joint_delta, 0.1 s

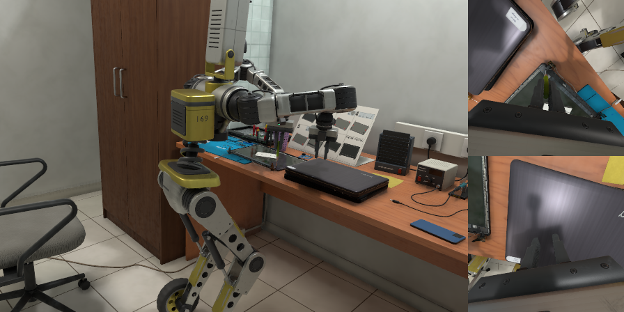R joints 103 36 -111 100 -83 72 23, 459 -143 856, 4 4 -100, 62 -79 0, 26. L joints 108 17 -113 109 -78 70 130, 363 28 861, -1 3 -100, -69 72 2, 10. Torso joints 336. Base. Camera -671 -1324 1320, 49 82 -29, 86 -50 4

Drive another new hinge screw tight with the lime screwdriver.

R499500499500499499500500 L522488473498520475782490 T501 B500500500
